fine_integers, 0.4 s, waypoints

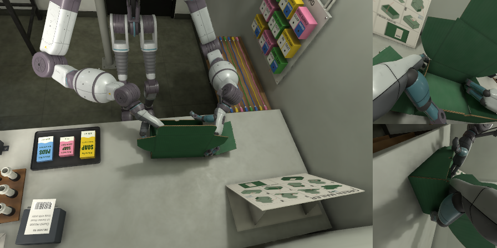R 717 11 51, 81 -14 -56, 15 99 -3, 16, tips 22 44 150, 30 82 154, 6 79 153. L 680 220 55, 6 -83 -55, -98 -17 14, 119, tips 24 45 129, 33 -162 129, 6 -159 132. Base. Camera 1132 -73 1005, -46 23 -86, 19 97 16
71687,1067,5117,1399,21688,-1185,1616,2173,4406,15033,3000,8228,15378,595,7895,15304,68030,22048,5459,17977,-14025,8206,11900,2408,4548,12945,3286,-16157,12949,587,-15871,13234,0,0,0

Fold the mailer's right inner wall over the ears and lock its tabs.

71862,893,4322,1380,21709,-1224,10,2318,5431,14735,2953,6915,15089,593,7431,15185,68118,21862,4744,17832,-14113,8410,11900,1907,4148,13245,3087,-15757,13249,597,-15853,13246,-1,-2,0
